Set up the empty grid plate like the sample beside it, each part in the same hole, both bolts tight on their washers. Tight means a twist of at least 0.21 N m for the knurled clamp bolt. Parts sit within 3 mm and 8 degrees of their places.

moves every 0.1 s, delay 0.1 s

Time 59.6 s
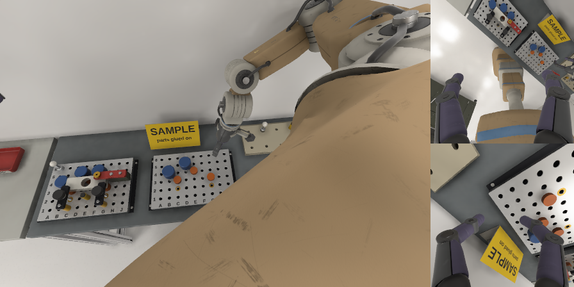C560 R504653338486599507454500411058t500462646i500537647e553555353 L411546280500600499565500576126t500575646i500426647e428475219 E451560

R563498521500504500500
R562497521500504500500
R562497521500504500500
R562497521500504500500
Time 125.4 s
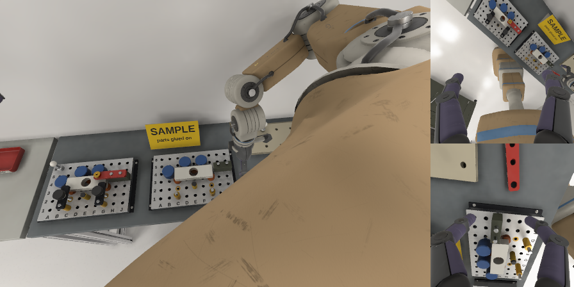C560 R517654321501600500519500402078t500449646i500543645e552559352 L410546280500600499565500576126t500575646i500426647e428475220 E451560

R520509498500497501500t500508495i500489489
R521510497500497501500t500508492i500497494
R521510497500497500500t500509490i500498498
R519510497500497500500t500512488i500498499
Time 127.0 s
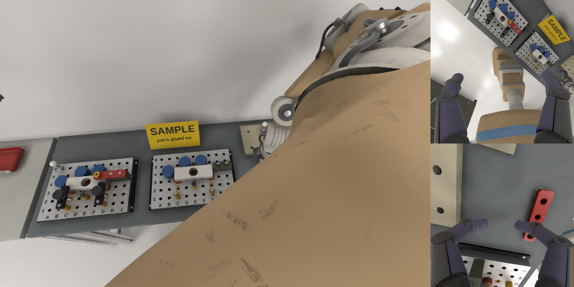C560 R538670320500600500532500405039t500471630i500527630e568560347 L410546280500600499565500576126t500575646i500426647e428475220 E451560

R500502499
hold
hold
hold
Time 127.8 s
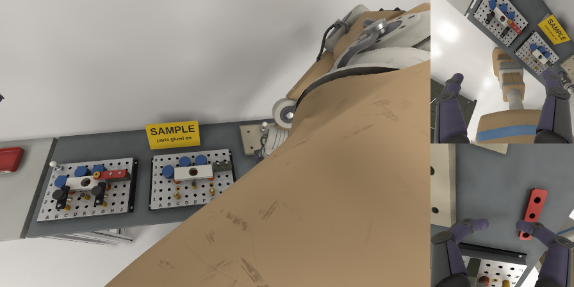C560 R539669316500600500530500405040t500472630i500528630e569560347 L410546280500600499565500576126t500575646i500426647e428475220 E451560

R507502468500505500500
R505507479500504500500
R502509489
R501508496
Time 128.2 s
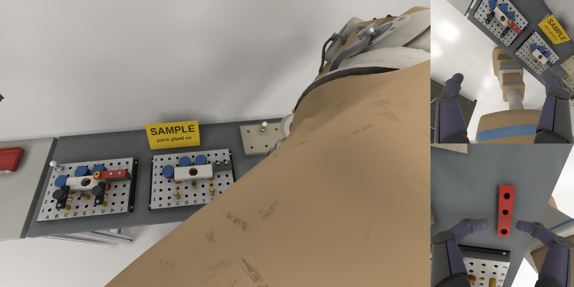C560 R542669305501600500524500403040t500472630i500528630e570564344 L410546280500600499565500576126t500575646i500426647e428475220 E451560

R500504498500500501500
hold
hold
hold
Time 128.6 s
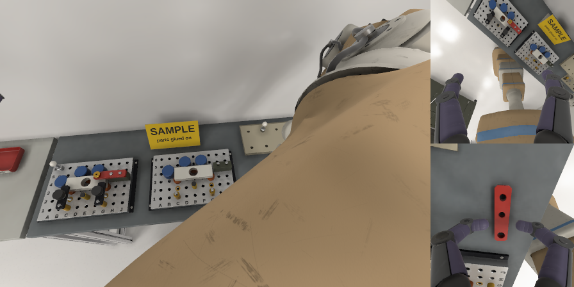C560 R542672304500600500523500403040t500472630i500528630e569566343 L410546280500600499565500576126t500575646i500426647e428475220 E451560

R500500499
R500502499
R500504499
R500505499
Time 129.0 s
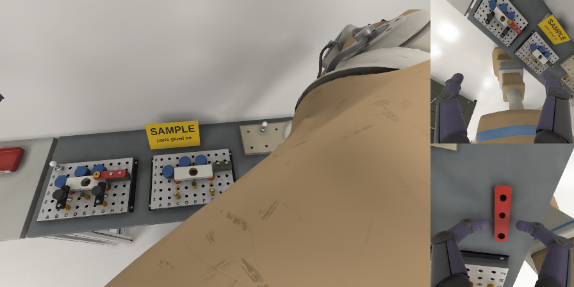C560 R542673304500600500523500403040t500472630i500528630e569567343 L410546280500600499565500576126t500575646i500426647e428475220 E451560

R500505499
R500505498
R500504498
R500504499
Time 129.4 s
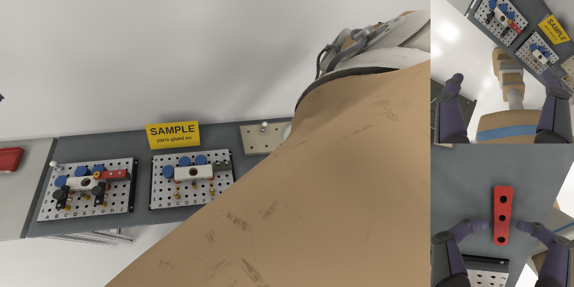C560 R542675304500600500523500403040t500472630i500528630e568568343 L410546280500600499565500576126t500575646i500426647e428475220 E451560

R500505499
R500505499
R500504499
hold
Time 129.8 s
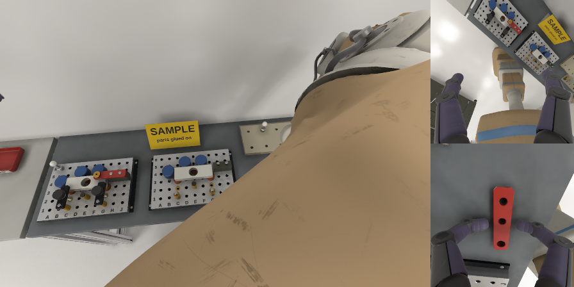C560 R542678304500600500523500403040t500472630i500528630e568570342 L410546280500600499565500576126t500575646i500426647e428475220 E451560

hold
Rt500501500i500499501
Rt500505500i500495500
hold
Rt500504500i500495500
Rt500502500i500495500
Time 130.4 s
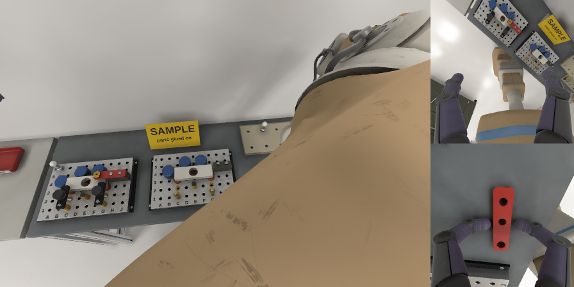C560 R542678304500600500523500403033t500475630i500525630e567570342 L410546280500600499565500576126t500575646i500426647e428475220 E451560

Rt500502500i500495500
Rt500502500i500495500
Rt500503500i500495500
Rt500503500i500501500
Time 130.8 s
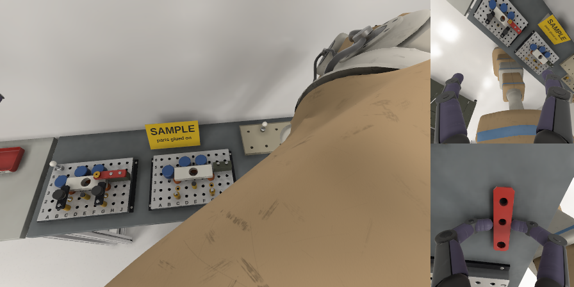C560 R542678304500600500523500403025t500478630i500520630e567570342 L410546280500600499565500576126t500575646i500426647e428475220 E451560

Rt500499500i500499500
Rt500502498i500494497
Rt500505497i500489495
Rt500507497i500487494
R500496498i500489495
R500491499t500508497i500488495
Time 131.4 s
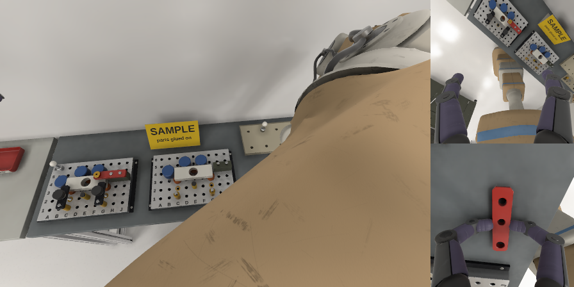C560 R542678304500600500523500403021t500479629i500517630e567570342 L410546280500600499565500576126t500575646i500426647e428475220 E451560

R493481502500501500500
R482471506500502500500
R467466510500503500500t500508496i500488494e481489515
R454466516500503500500e464493517
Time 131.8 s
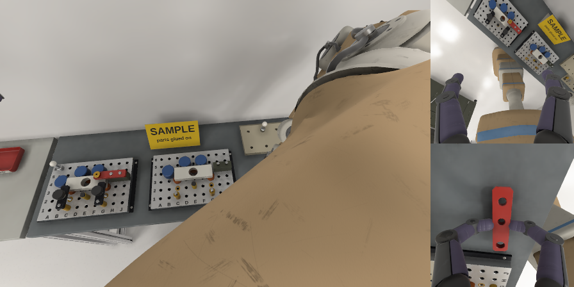C560 R539672305500600500522500402021t500480630i500517630e567567344 L410546280500600499565500576126t500575646i500426647e428475220 E451560

R445468520500503499500
R442469523500504499500
R443472522501504499500
R444475522501504499500
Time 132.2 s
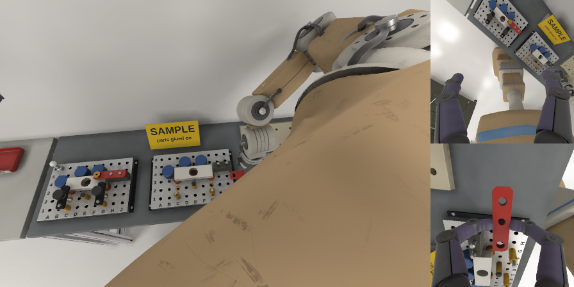C560 R519659312499600499517499402021t500480630i500517630e552564350 L410546280500600499565500576126t500575646i500426647e428475220 E451560

R451485518501504499500
R464499512500503499500
R480508505500502499500
R492509502
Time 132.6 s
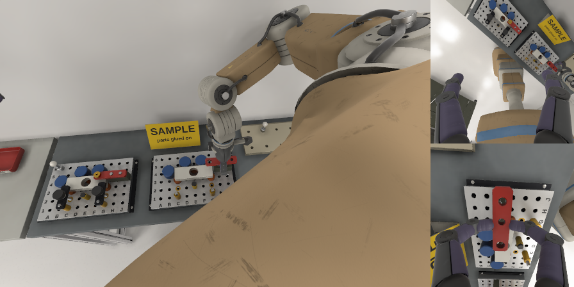C560 R500654320500600500512500401021t500480630i500517630e537563351 L411546280500600499565500576126t500575646i500426647e429475220 E451560

R498505499
hold
R500499499
hold
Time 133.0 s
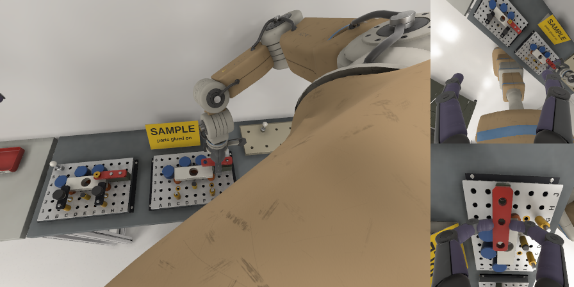C560 R497657320500600500511500401021t500480630i500517630e535564350 L411546280500600499565500576126t500575646i500426647e428475220 E451560

hold
R500499498
R500500498
R501502498
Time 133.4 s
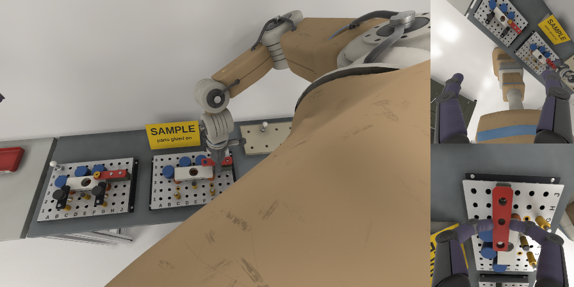C560 R497657321500600500511500401021t500480630i500517630e535564350 L411546280500600499565500576126t500575646i500426647e428475220 E451560

R501503498
R500504498
R500504499
R500504499
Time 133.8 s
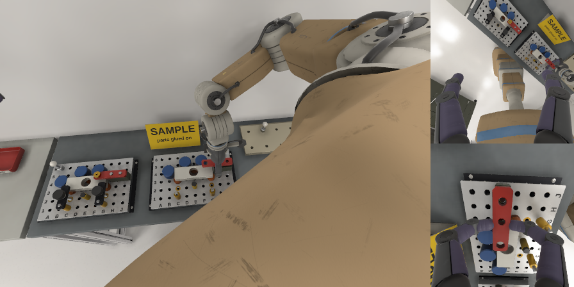C560 R498659320500600500511500401021t500480630i500517630e535565350 L411546280500600499565500576126t500575646i500426647e428475220 E451560

R500504499
R500504499
R500504499
R500503498
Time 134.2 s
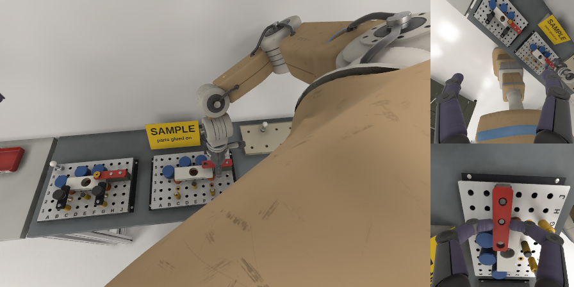C560 R497662321500600500511500401021t500480630i500517630e535567349 L411546280500600499565500576126t500575646i500426647e428475220 E451560

hold
hold
R501499499t500507497i500489495
Rt500503499i500495498
R500498499t500499500i500500501
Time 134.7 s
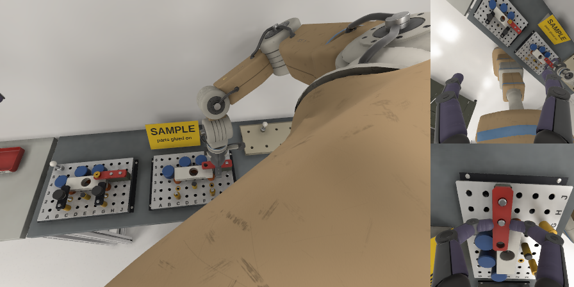C560 R497663320500600500511500401021t500480630i500517630e535567349 L411546280500600499565500576126t500575646i500426647e428475220 E451560

Rt500497500i500502500
Rt500495500i500504500
Rt500491501i500510499
Rt500494500i500511499
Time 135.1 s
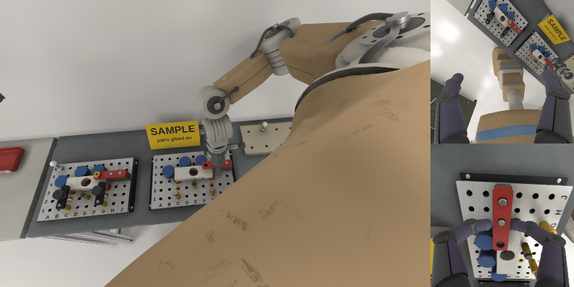C560 R497663321500600500511500401028t500476630i500520631e535567349 L411546280500600499565500576126t500575646i500426647e428475220 E451560

Rt500498500i500507500
Ri500502500
hold
hold
R500497498
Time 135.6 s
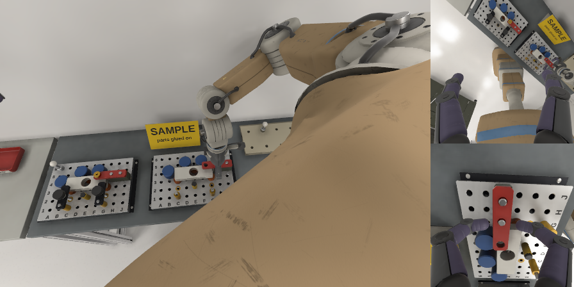C560 R497663321500600500511500401039t500472630i500528630e535567349 L411546280500600499565500576126t500575646i500426647e428475220 E451560

R500495498
R500492499
R501488499
R510485500500505499500
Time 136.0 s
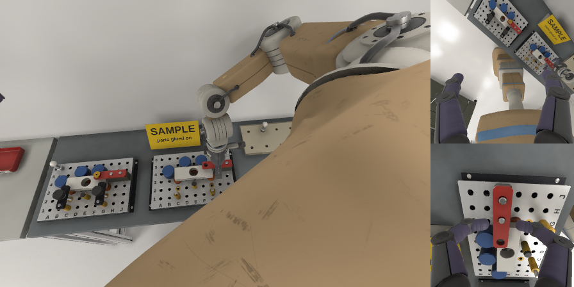C560 R497661321500600500511500401039t500472630i500528630e535567349 L411546280500600499565500576126t500575646i500426647e428475220 E451560

R522483503501513498500e514487507
R537488507500521496500
R550495509500526495500
R557502510499529494500
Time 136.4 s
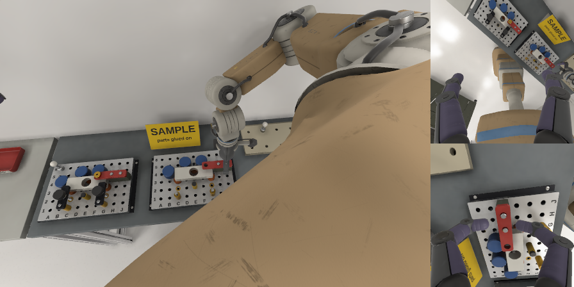C560 R508656323503600500491500400039t500472630i500528630e541562352 L411546280500600499565500576126t500575646i500426647e429475220 E451560

R559505511499531494500
R557506511498533494500
R558505511497535494500
R556505511497534495500
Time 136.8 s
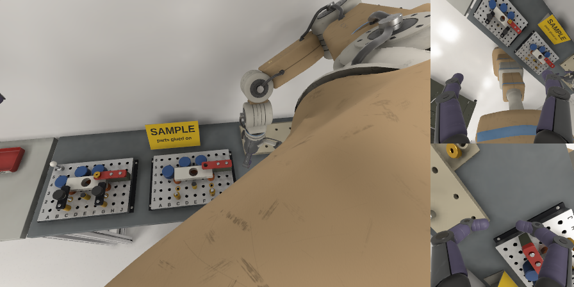C560 R531659328511599494448501414039t500472630i500528630e560557351 L410546280500600499565500576126t500575646i500426647e428475220 E451560

R558505511497534496500
R555507510496531497500
R553509510496530497500
R542513508496526498500
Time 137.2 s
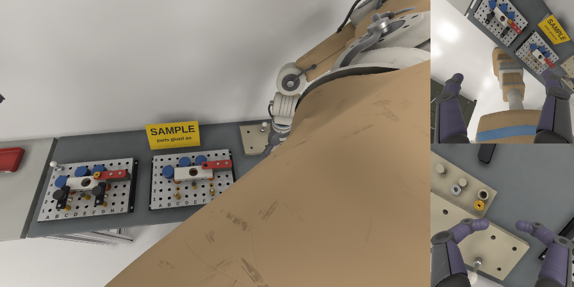C560 R554662332512598484415501447039t500472630i500528630e576549347 L410546280500600500565500576126t500575646i500426647e428475220 E451560

R527515505497522498500
R514514502498515499500
R504510500
R501505499
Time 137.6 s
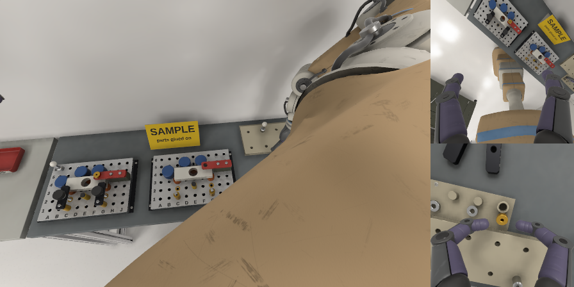C560 R564668335508597477404502472039t500472630i500528630e579549345 L410546280500600499565500576126t500575646i500426647e427475220 E451560

hold
hold
R499502498499500501500t500501500i500498500
R498507498498500502500t500502499i500497499
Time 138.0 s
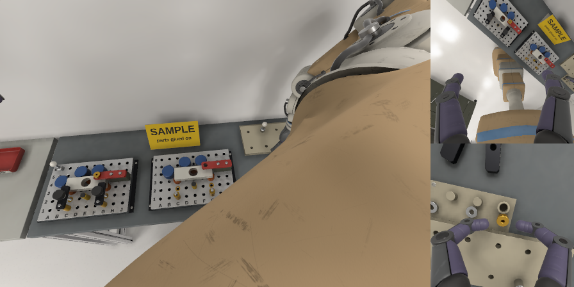C560 R564670335508597477404501471039t500472630i500528630e579550345 L410546280500600499565500576126t500575646i500426647e428475220 E451560

R499511498t500501500i500499500
R500512498
R500509498
R500505499
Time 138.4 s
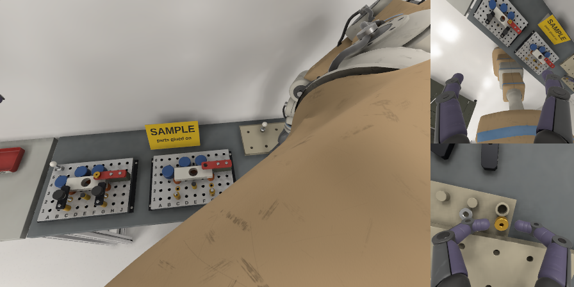C560 R564674334507597475404499472036t500473630i500526630e577553345 L410546280500600499565500576126t500575646i500426647e428475220 E451560

hold
hold
hold
Rt500504500i500495500
hold
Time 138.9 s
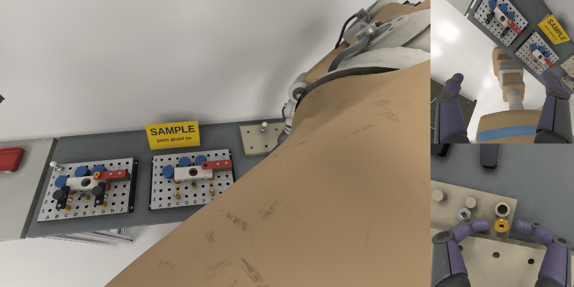C560 R564676334507597475404499471036t500473630i500526630e576555345 L410546280500600499565500576126t500575646i500426647e428475220 E451560

Rt500504500
Rt500503500i500495500
Ri500495500
Rt500502500i500495500
